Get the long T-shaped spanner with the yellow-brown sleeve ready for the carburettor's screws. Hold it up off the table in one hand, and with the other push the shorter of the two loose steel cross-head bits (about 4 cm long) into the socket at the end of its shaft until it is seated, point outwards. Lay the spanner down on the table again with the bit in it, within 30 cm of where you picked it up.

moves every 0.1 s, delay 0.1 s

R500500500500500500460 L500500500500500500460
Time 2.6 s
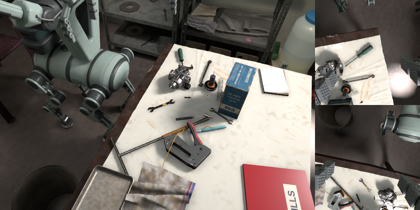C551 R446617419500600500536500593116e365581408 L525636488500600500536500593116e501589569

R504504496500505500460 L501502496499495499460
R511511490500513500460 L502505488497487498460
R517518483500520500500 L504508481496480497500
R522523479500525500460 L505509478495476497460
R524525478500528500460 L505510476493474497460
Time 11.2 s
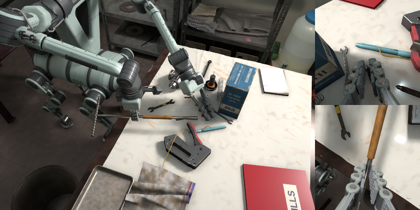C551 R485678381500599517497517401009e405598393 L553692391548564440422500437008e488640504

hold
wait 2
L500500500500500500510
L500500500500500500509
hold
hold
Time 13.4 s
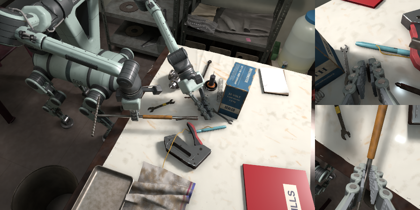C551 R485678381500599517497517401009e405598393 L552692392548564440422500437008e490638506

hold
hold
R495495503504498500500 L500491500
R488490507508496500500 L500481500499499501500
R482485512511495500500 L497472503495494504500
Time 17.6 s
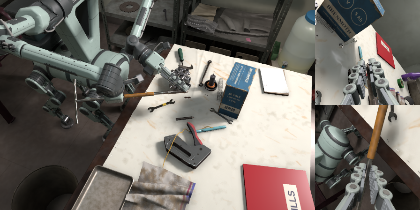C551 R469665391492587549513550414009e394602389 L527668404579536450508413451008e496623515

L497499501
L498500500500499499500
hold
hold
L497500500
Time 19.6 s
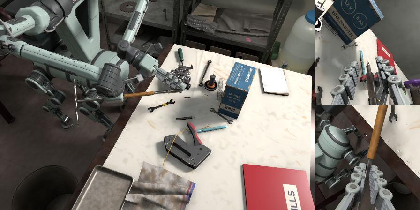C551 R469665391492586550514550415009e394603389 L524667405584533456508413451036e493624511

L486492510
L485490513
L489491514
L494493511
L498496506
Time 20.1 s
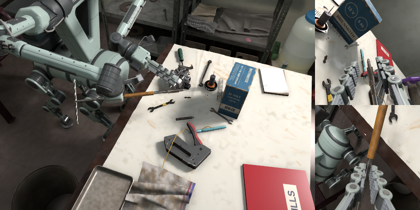C551 R469665391492586550514550415009e394603389 L517663411583533456508413451036e494620514

hold
hold
R507502498497498498500 L502497505500500500524
R515505496493495496500 L504494511
R522507494489492494500 L507491517
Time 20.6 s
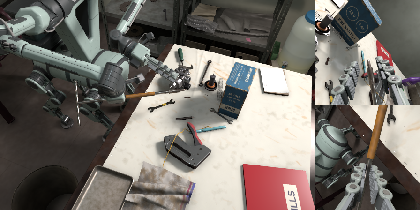C551 R471666391493588547517547413009e395602389 L517661413584533456508413451036e496619516

R526508492487490493500 L508490520
R529509492486489493500 L508490518
R529509491485488493500 L506493513
R529509491485488494500 L503497507
R529511491485488495500
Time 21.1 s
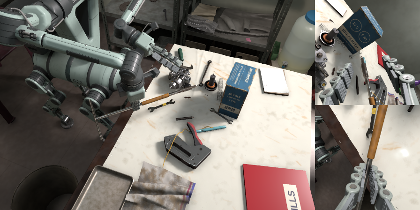C551 R486672386496598521540521411009e405598393 L521657422584533456508413451060e501615525

R529519491486488495500
R525526492487490496500
R515530495492494497500
R505529499
R499521500
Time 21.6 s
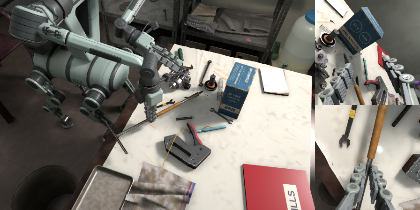C551 R498685383500600500555500417009e417598396 L521657422584533456508413451060e501615525

R499512500
R500507500e501505498
R500508499500500500521e501506498
R500505499e501504498
R500500500500500500500e500501499
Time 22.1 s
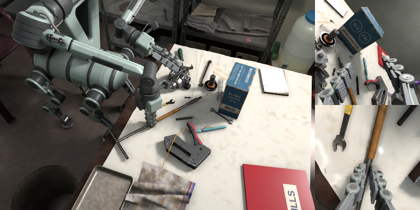C551 R498692383501600500555500417009e419601395 L521657422584533456508413451060e501615525

hold
R499501500 L500500500
hold
R500499500
R500492500
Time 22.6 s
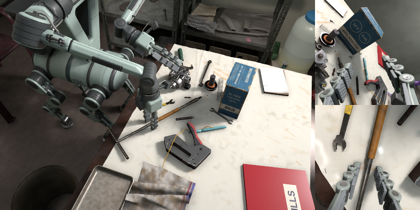C551 R498692383501600500555500417030e419601395 L521657422584533456508413451060e501615525

R500482500
R500471500
R500463500500500500530
R500459500
R500460501
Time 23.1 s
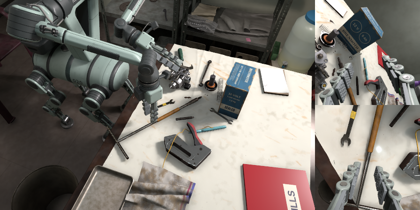C551 R498677383501600500555499417030e416597396 L521657422584533456508413451060e501615525

R500468500
R500478500
R500489500
hold
R500500500
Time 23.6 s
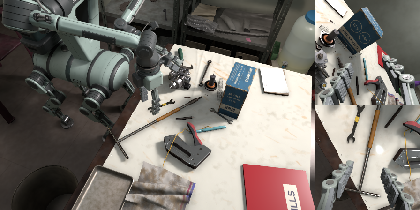C551 R498665383501600500555500417060e414592399 L521657422584533456508413451060e501615525

hold
hold
hold
hold
hold
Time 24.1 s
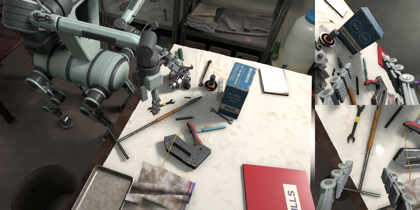C551 R498665383501600500555500417060e414592399 L521657422584533456508413451060e501615525

hold
hold
hold
hold
hold
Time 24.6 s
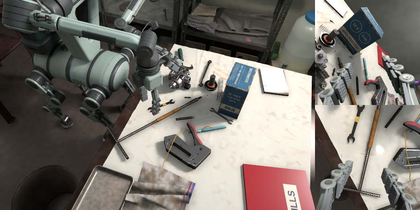C551 R498665383501600500555500417060e414592399 L521657422584533456508413451060e501615525

done
